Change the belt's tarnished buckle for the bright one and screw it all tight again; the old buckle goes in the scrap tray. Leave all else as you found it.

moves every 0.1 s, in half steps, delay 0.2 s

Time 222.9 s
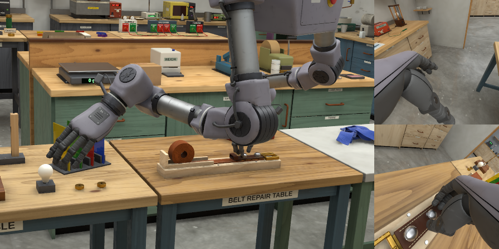C516 R562657747500600502440501420031t515524625i523570625m505569625r489540566l473538559e612573707 L438612582456587521544500590096t515512623i526395624m505394625r484394622l460398603e541582554

R498506502499386496500
R498508500499396496500
R496506499498414498500
R498504500500444498500
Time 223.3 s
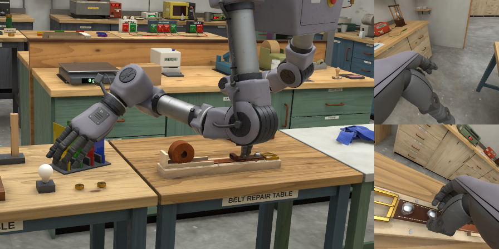C516 R561658747499600500526501403031t515524625i523570625m505569625r489540566l473538559e585577706 L438612582456587521544500590096t515512623i526395624m505394625r484394622l460398603e541582554

hold
hold
R500500502500500498500
R500500500
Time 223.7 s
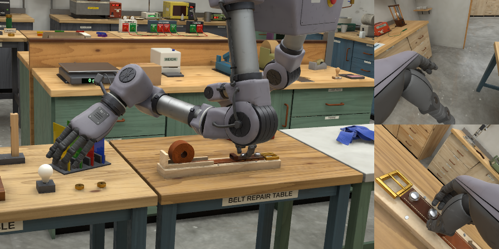C516 R561659747499600500556500417031t515524625i523570625m505569625r489540566l473538559e580578703 L438612582456587521544500590096t515512623i526395624m505394625r484394622l460398603e541582554

Rt500501500
R502502500t500505500i500497500m500497500
R502504500t500506500i500496500m500496500
R502504502t500505500i500496500m500496500
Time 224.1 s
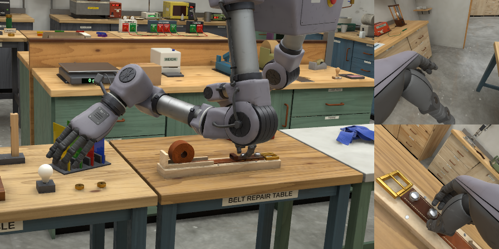C516 R561659747500600500556500417031t515524625i523570625m505569625r489540566l473538559e580578703 L438612582456587521544500590096t515512623i526395624m505394625r484394622l460398603e541582554

Rt500505500i500496500m500496500
Rt500504500i500496500m500496500
Rt500500499i500496500m500501500
Rt500504498i500499499m500499499
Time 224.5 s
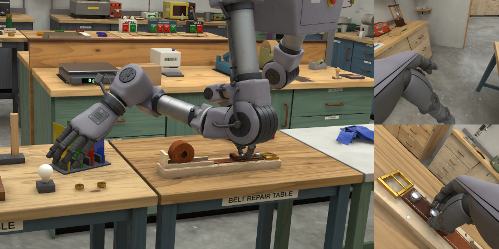C516 R561660747500600500556500417020t515530625i522565625m505565625r489540566l473538559e579578704 L438612582456587521544500590096t515512623i526395624m505394625r484394622l460398603e541582554

Rt501510497i500498499m500496498r500500498l500500498
R500500500500520500500t501511498i500497499r500500497
R500500498500546500500t501509498r500500497l500500497
R502500498500576500500t501508498r500500497
R502502498500598502500r500500497l500500498
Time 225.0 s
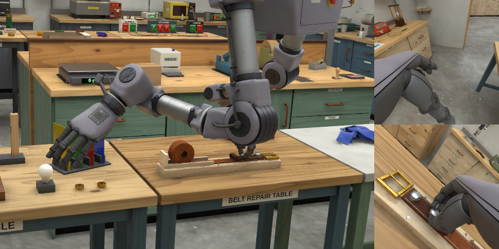C516 R561660747500600501552500414017t515532624i522564625m505564625r489540564l473538558e580577704 L438612582456587521544500590096t515512623i526395624m505394625r484394622l460398603e541582554

R502500498500612502500t501509498i500496499r500500497l500500498
R500500498500614502500t501510497m500495498r500501497l500500498
R500500498500616502500t501511496i500495498m500494498r500501497l500501498
R500500498500616502500l500501498
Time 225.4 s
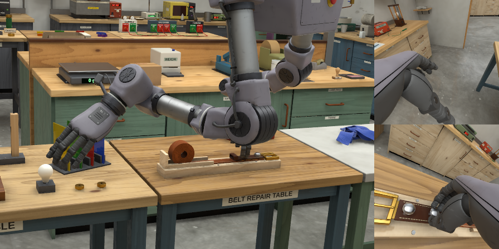C516 R562660747501600501490501401017t515532624i522564625m505565625r489540560l473538555e593576709 L438612582456587522545500590096t515512623i526395624m505394625r484394622l460398603e541582554

R498502498502616502500t502510497r500501498l500501498
R498502498502616502500l500501498
R498502498502612502500r500501499
R500504500502612502500t501507498i500497499m500496499r500501500l500501499
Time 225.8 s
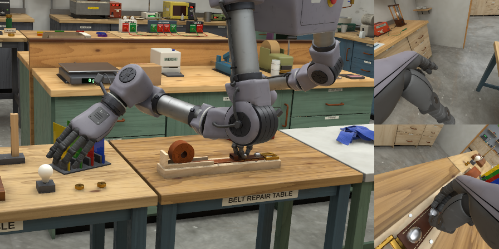C516 R562659747502600500420501440016t515533623i522564625m505564625r488541557l473539552e617573705 L438612582456587522545500590096t515512623i526395624m505394625r484394622l460398603e541582554

R500502500504608501500t500504499i500498500m500497499r500500501l500500501
R500500500504600501500t500506499i500497500r500500502l500500502
R498500500504592501500
R498500500504590501500t501508498i500495499m500495498
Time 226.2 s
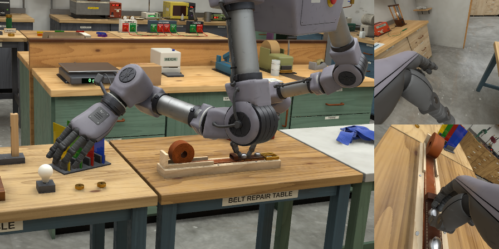C516 R562660746502600499401502515017t515532624i522564625m505565625r488542557l472540551e632572692 L438612582456587522545500590096t515512623i526395624m505394625r484394622l460398603e541582554

R496502499504590501500t502510497i500494498m500494498r500500499l500500499
R496502499504590501500
R498502500502594498500t502511497i500494498
R498502500502600498500
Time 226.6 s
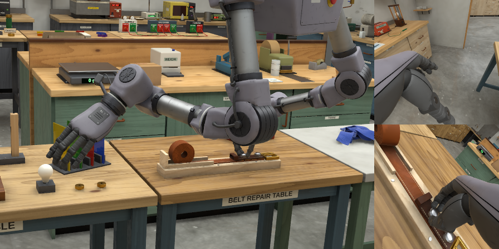C516 R561660746500600499430501572016t514533624i522564625m505564624r488542558l472540553e628577675 L438612582456587521544500590096t515512623i526395624m505394625r484394622l460398603e541582554

R498502500502608498500
R498500502502614498500r500501499l500501499
R498500502502614498500
R500502502503616496500
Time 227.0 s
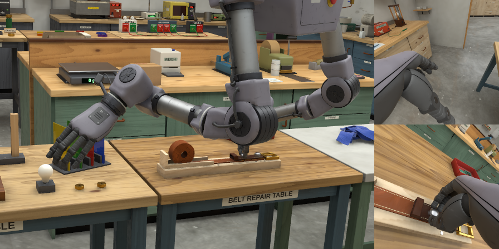C516 R561660746499600499494501600016t515533624i522564625m505563624r488542557l472540552e616583667 L438612582456587521544500590096t515512623i526395624m505394625r484394622l460398603e541582554

R500502502501618496500
R500500502500614498500
R500500502500614498500
R502500500498616498500
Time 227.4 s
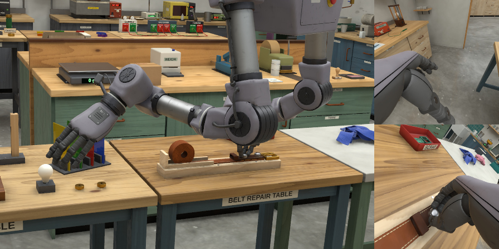C516 R561660747499600500569501573016t514532624i522563625m505563624r488543556l472540551e596586670 L438612582456587521544500590096t515512623i526395624m505394625r484394622l460398603e541582554

R502500500498616498500
R502500500498612498500
R502500500498596498500
R502500500496572499500
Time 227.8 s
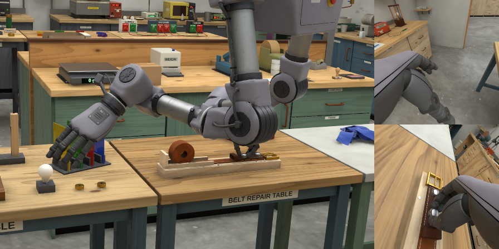C516 R561660747499600501600501500016t514533624i522563625m505563624r488543556l472540551e582584685 L438612582456587522544500590096t515512623i526395624m505394625r484394622l460398603e541582554

R500500498498538500500
R500500498498514500500
Rt503508498i500497499m500497499
Rt503505499i500498500m500498500r500499501l500499501
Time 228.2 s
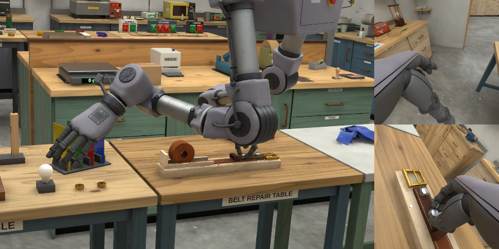C516 R561659747500600501587500451015t514533624i522563625m505563624r488543556l472540551e578581696 L438612582456587522545500590096t515512623i526395624m505394625r484394622l460398603e541582554

Rt502504499m500499500
R500500500t500501500i500499500m500499500r500501500l500501500
R500498500t499500500i500500499m500500499r500501499l500501499
R500496500t499500500m500501500
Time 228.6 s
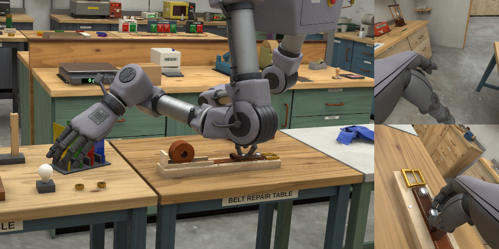C516 R561659747500600500586500450017t516532624i522564625m505563625r488542557l472540552e577580696 L438612582456587522544500590096t515512623i526395624m505394625r484394622l460398603e541582554

R500494500500492500500t499500500i500501500
R500492500500466500500t500499499m500502500
R500490498500438500500t500494500i500505501m500505500r500499503l500499502
R501492496500410500500t500493500i500505500r500499505l501498505
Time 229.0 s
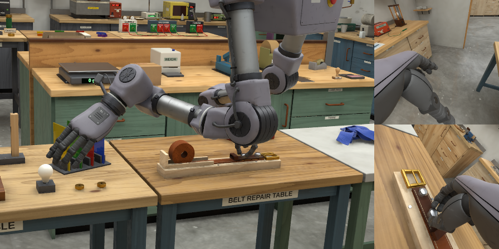C516 R561659747500600500587500451018t515531624i522564624m505564625r488543556l472541551e578581696 L438612582456587522544500590096t515512623i526395624m505394625r484394622l460398603e541582554

R500496498500394500500r500499505l501497506
R498498500502386498500i500501500r500499505l500498505
R498500500502384500500r500499504l500500504
R500500498502384500500m500501500r500498504l500500502
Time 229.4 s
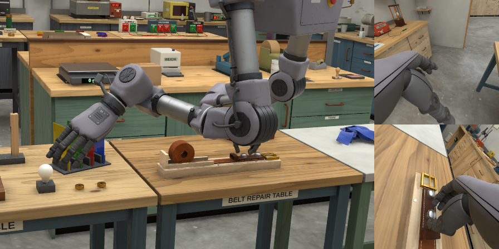C516 R561657747500600499600500507029t515525624i522569625m505569625r488542560l473538555e583585684 L438612582456587521544500590096t515512623i526395624m505394625r484394622l460398603e541582554

R502500498502384500500
R500500498502384500500
R500500498500382500500
R502500498500384502500
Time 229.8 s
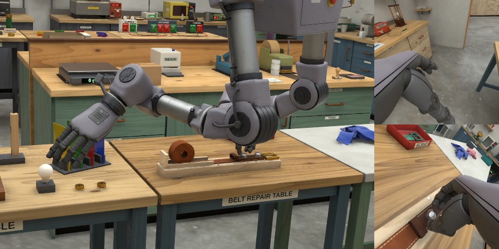C516 R561657747501600500563500578030t514524624i522569625m505570625r489540565l473538559e598586669 L438612582456587521544500590096t515512623i526395624m505394625r484394622l460398603e541582554

R502500500500384502500
R502500500499390504500
R502498502499394504500
R502498502499398504500
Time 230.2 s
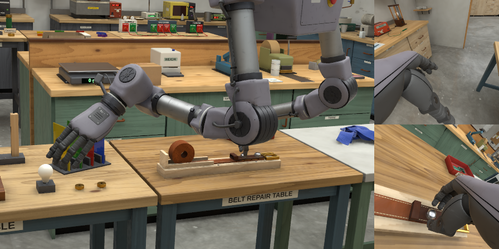C516 R561657746502600500484501599030t514524624i522569625m505570625r489540566l473537559e618582666 L438612582456587522545500590096t515512623i526395624m505394625r484394622l460398603e541582554

R502498502500404502500
R500498502500408502500
R500498502498406502500
R502498502498408502500
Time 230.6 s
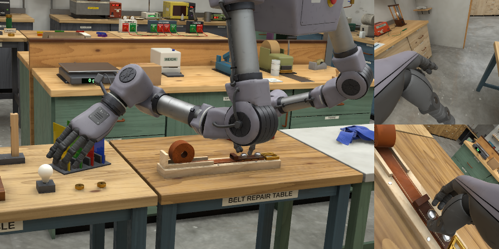C516 R562657746501600501423501563030t514524624i522569625m505570625r489540566l473537559e631576677 L438612582456587522545500590096t515512623i526395624m505394625r484394622l460398603e541582554

R500498502498400502500
R500498502496392501500
R497500504496386501500l500500501
R497504504496386501500
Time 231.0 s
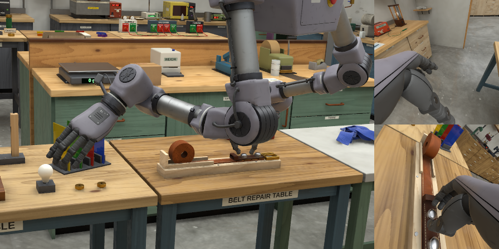C516 R562657746501600502400501501030t514524624i522569625m505570625r489540566l473537559e633570694 L438612582456587522545500590096t515512623i526395624m505394625r484394622l460398603e541582554

R498506502496402499500
R498504502498418500500
R500502500498452500500
Rm500500501
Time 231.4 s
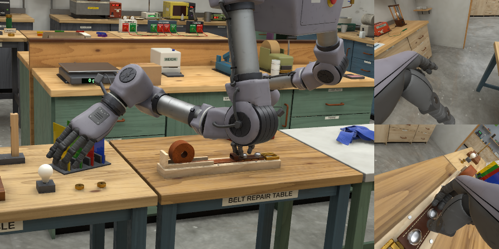C516 R562658747500600501433501426030t514524624i522569625m505569625r489540566l473537560e612573707 L438612582456587521544500590096t515512623i526395624m505394625r484394622l460398603e541582554

R500500500498496498500m500501501
R498500500
hold
Rt501501500m500499500
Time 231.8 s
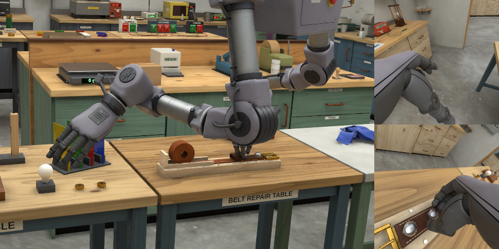C516 R562659747500600500444500417030t514524624i522569625m505569625r489540566l473537560e609574708 L438612582456587521544500590096t515512623i526395624m505394625r484394622l460398603e541582554

R500502502t501504500i500496500m500495500
R502506502
Rt500504500i500496500m500495500
Rt500504500i500496500m500495500
R500500500i500496500m500501500
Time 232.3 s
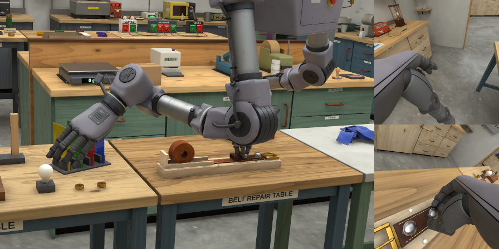C516 R562659747500600500444500417023t515528624i522566625m505565625r489540566l473537560e608574708 L438612582456587521544500590096t515512623i526395624m505394625r484394622l460398603e541582554

Rt500503500i500496500m500501500
Rt500501500i500499500m500497499
R500502500500504500500t500505498i500497499m500494498r500500499l500500498
R500502500500526500500t501508497i500496498m500493498r500500497
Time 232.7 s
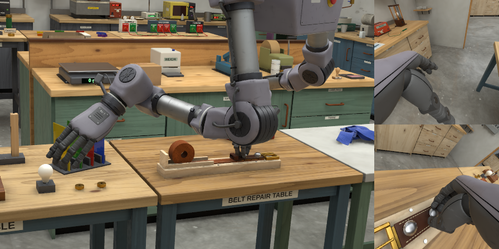C516 R562659747500600500444500417018t515531624i522564626m505564625r489540566l473537560e608574708 L438612582456587521544500590096t515512623i526395624m505394625r484394622l460398603e541582554

R502500500500552500500t501510497i500495498l500500497
R502502500500582500500t501508498i500496499m500496499r500500497
R502502498500602500500t500504499i500498500m500497499r500500497l500500498
R502502498502614500500l500500498
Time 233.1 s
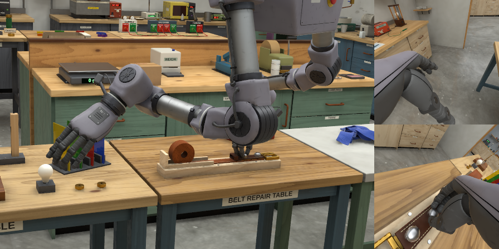C516 R562659747500600500426500433015t515532623i522563625m505562625r489540563l473538557e613573707 L438612582456587522545500590096t515512623i526395624m505394625r484394622l460398603e541582554

R503504496502614500500i500497499r500501499l500501498
R501502496502606502500t501504499m500496499
R500502498502600502500t501505499m500495498
R500502498502594500500t502507498i500496499r500501499
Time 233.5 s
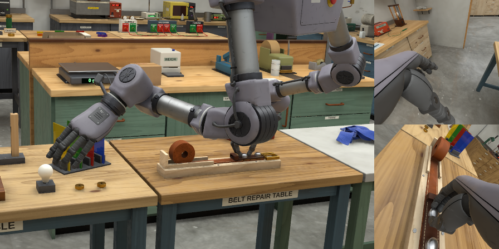C516 R562660747501600500400501505016t515532624i522563625m505563625r489540560l473538555e630571696 L438612582456587522545500590096t515512623i526395624m505394625r484394622l460398603e541582554

R498502498502590500500
R499502496502590500500
R499502496502592500500t501504499i500497499m500497499
R498504498502594500500
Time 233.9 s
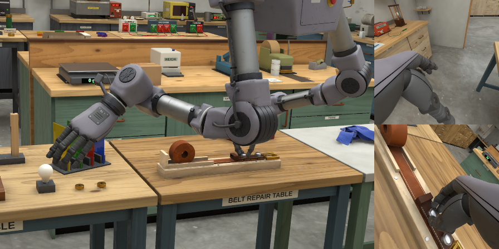C516 R562659747501600499430501571015t515532623i522563625m505562625r488542560l473538554e628577676 L438612582456587521544500590096t515512623i526395624m505394625r484394622l460398603e541582554

R498504500502600500500
R498504500502606500500
R498502500502614498500
R496502499502616498500i500498500r500500501
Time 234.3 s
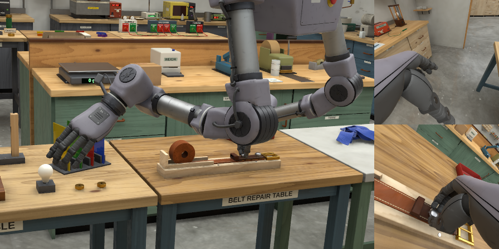C516 R561660747500600499491500600016t515531623i522562625m505562625r488542560l473538554e617582667 L438612582456587521544500590096t515512623i526395624m505394625r484394622l460398603e541582554

R496502499500608498500
R498502500500590498500
R498502500500580498500
R498502500500580500500
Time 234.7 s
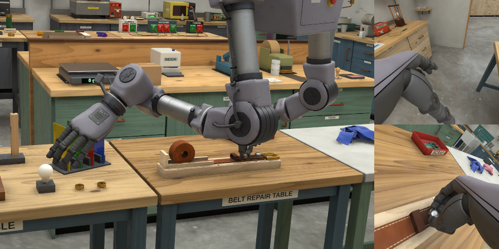C516 R561659747500600500556500583016t515531623i522563625m505562625r488542560l473538554e602586668 L438612582456587521544500590096t515512623i526395624m505394625r484394622l460398603e541582554

R498502500500584500500
R500502500498578500500
R498502500498560500500
R498502500498532498500
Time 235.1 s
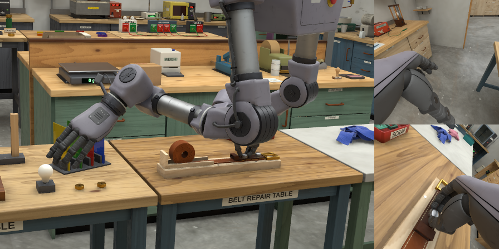C516 R561660747500600501591500541016t515532623i522563625m505563625r488542560l473538554e589586675 L438612582456587522544500590096t515512623i526395624m505394625r484394622l460398603e541582554

hold
hold
hold
R498502498500502502500
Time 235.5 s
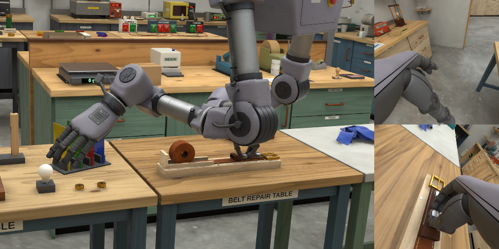C516 R561659747501600501598499522016t515532623i522562625m505563625r488542560l473538554e584585681 L438612582456587522544500590096t515512623i526395624m505394625r484394622l460398603e541582554

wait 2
Rt501503500
Rt500501500i500499500m500498500
Rt500499500i500501500m500501500
hold
Rt500499500i500501500
Rt500499500i500501500m500501500
R500502498t500497500i500503500m500503500
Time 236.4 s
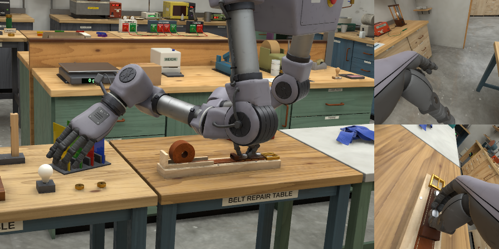C516 R561660747500600501598500521019t515531624i522564625m505565626r488542560l473538554e584585681 L438612582456587522544500590096t515512623i526395624m505394625r484394622l460398603e541582554

Rt500495500i500505500m500505500
Rt500497500i500505500m500503500
R500500500m500502500r500500501l500500501
Rt500499500i500501500r500499502
hold
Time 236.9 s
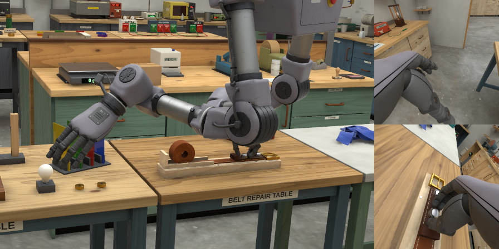C516 R561660747500600500598500521027t515527623i522568625m505569626r488542560l473538554e584585681 L438612582456587521544500590096t515512623i526395624m505394625r484394622l460398603e541582554

Rl500500501
hold
Rt500498501
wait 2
R500498500
R500496500
R500494500500498500500t500498500
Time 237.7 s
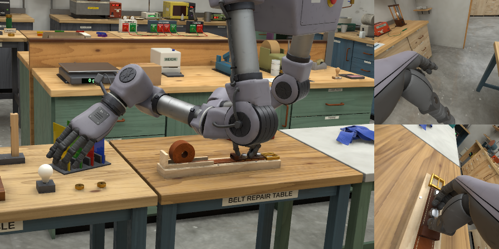C516 R561660747500600500598500521028t515527624i522569625m505570626r489541562l473538556e584585681 L438612582456587521544500590096t515512623i526395624m505394625r484394622l460398603e541582554

R498492500500478500500t500499500
R500490500500454500500
R500492498500430500500r500500501l500499501
R500494498500414498500r500500502l500499502
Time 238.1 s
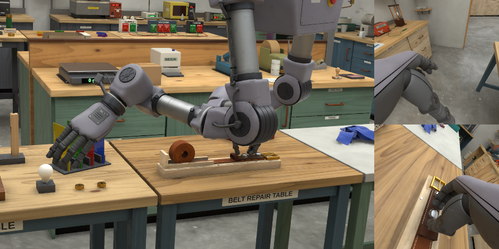C516 R561658747500600500595500531030t515525624i522569625m505570626r489541562l473538556e586585680 L438612582456587522544500590096t515512623i526395624m505394625r484394622l460398603e541582554

R500504498500414498500t500499500r500500503
R500512498500430500500l500500502
R500510500502460502500
R500506500502484502500
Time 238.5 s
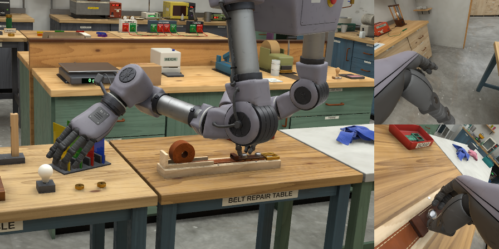C516 R561658747501600500564500577030t515525624i522569625m505570626r489540565l473537558e596586670 L438612582456587521544500590096t515512623i526395624m505394625r484394622l460398603e541582554

R500502502
hold
hold
hold
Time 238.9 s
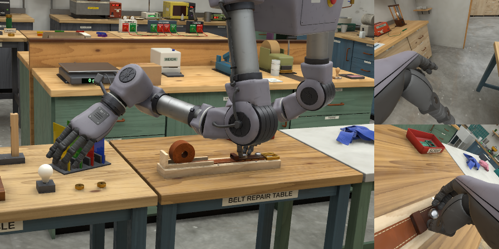C516 R561659747500600500554500584030t515524624i522569625m505570626r489541565l473538559e600586668 L438612582456587521544500590096t515512623i526395624m505394625r484394622l460398603e541582554

R500502498t500503500i500497500m500496499
R502504498t500504500i500495500m500494499
Rt500504500m500495500
R502502498t500504500i500495500m500496500
Rt500504500i500495500m500496500
